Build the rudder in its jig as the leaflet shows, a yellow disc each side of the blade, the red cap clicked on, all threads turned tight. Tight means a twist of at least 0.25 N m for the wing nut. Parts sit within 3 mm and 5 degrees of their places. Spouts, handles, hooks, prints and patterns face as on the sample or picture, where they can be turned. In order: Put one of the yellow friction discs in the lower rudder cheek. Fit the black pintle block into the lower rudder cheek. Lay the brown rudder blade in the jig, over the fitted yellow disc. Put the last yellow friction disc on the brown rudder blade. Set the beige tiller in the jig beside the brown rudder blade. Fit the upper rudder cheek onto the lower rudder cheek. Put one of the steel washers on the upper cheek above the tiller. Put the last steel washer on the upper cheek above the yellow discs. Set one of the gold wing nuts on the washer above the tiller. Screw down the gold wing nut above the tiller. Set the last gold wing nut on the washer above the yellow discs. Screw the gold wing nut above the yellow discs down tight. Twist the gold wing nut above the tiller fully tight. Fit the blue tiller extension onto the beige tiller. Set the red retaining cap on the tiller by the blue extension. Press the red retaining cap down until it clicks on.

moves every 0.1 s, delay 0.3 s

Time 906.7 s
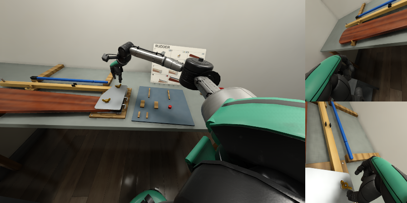C541 R448585393500600500427500568028t515517624i515577626m506544574r490540566l478539559e540540334 L373574264500600500567500426028t516483607i516424608m506457574r490460566l478461560e391538160 E458535

R495512515
R497512510
R499511505
R501509500
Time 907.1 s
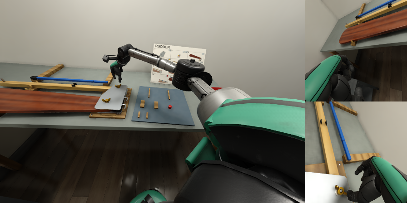C541 R446588399500600500427500568028t515517624i515577626m506544574r490540566l478539559e533541334 L373574264500600500567500426028t516483607i516424608m506457574r490460566l478461560e391538160 E458535

R503507498
R504505497
R504503496t499496500
R503503496t499493501
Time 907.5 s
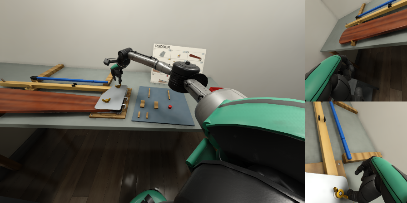C541 R445593401500600500427500568025t516520624i515577626m506544574r490540566l478539559e530543333 L373574264500600500567500426028t516483607i516424608m506457574r490460566l478461560e391538160 E458535

R503503497t500491501
Rt500489501
Rt501487501
Rt501485501
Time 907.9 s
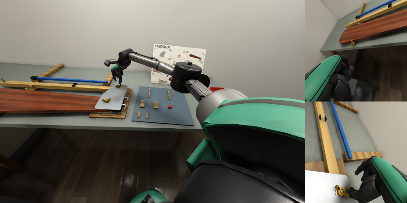C541 R446593400500600500427500568021t515524623i515577626m506544574r490540566l478539559e532544333 L373574264500600500567500426028t516483607i516424608m506457574r490460566l478461560e391538160 E458535

Rt501483501
Rt501482501
R503502497t501481501
Rt501480501
R504502495t501478501
R505502494t501477501
R506502494t502475500
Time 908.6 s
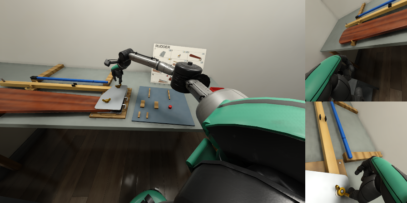C541 R446593400500600500427500568021t515524623i515577626m506544574r490540566l478539559e533543333 L373574264500600500567500426028t516483607i516424608m506457574r490460566l478461560e391538160 E458535

R505503494t502474500
Rt503472500
Rt503470500
Rt504469500
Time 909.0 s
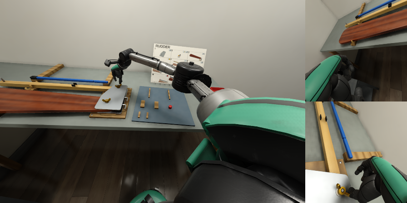C541 R446593399499600500427499568021t514525624i515577626m506544574r490540566l478539559e534543333 L373574264500600500567500426028t516483607i516424608m506457574r490460566l478461560e391538160 E458535

R505503495t504468499
Rt504468499
Rt504468498
Rt505468498
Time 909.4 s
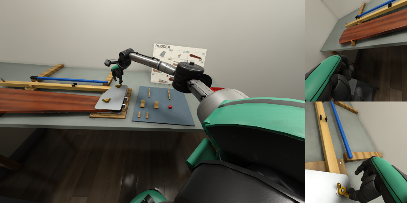C541 R446593399499600500427499568022t514523624i515577626m506544574r490540566l478539559e534543333 L373574264500600500567500426028t516483607i516424608m506457574r490460566l478461560e391538160 E458535

Rt505469498
Rt506471499
Rt506473499
Rt507475499
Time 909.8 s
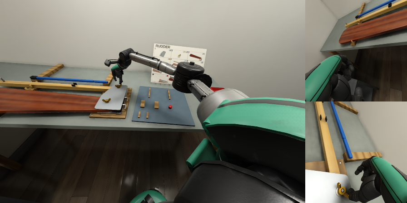C541 R446593399499600500427499568023t514522624i515577626m506544574r490540566l478539559e535543333 L373574264500600500567500426028t516483607i516424608m506457574r490460566l478461560e391538160 E458535

Rt507477499
Rt507478499
R504503494t507479499
R504503493t507479500
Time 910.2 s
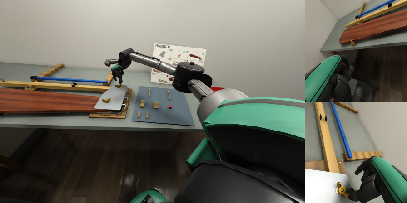C541 R447593399499600500427499568022t516523623i515577626m506544574r490540566l478539559e534543333 L373574264500600500567500426028t516483607i516424608m506457574r490460566l478461560e391538160 E458535

Rt506480500
R503503493t505479501
R502503493
Rt504478502
